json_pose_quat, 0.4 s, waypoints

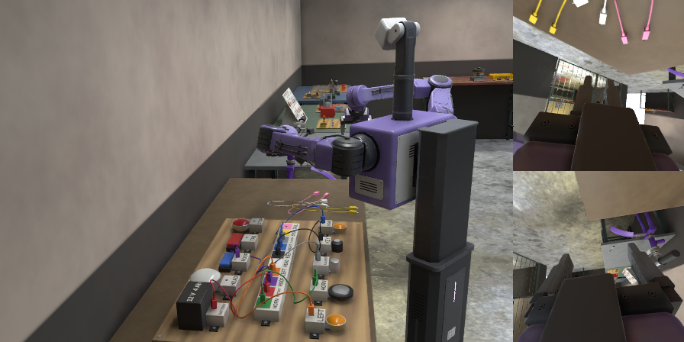R 465 -277 288, 39 -42 -82, 73 68 0, 94. L 513 -107 161, -24 -66 -71, 95 -33 -1, 23. Base. Camera -845 1318 749, 75 -60 -29, -63 -77 -4
{"right": {"position": [0.465, -0.277, 0.288], "rotation": [0.276, 0.380, 0.874, -0.121], "gripper": 0.094}, "left": {"position": [0.513, -0.107, 0.161], "rotation": [0.214, 0.753, 0.539, -0.311], "gripper": 0.023}, "base": [0.000, 0.000, 0.000]}

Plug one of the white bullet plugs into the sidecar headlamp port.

{"right": {"position": [0.465, -0.276, 0.288]}, "left": {"position": [0.499, -0.110, 0.019], "rotation": [0.288, 0.704, 0.527, -0.380]}}
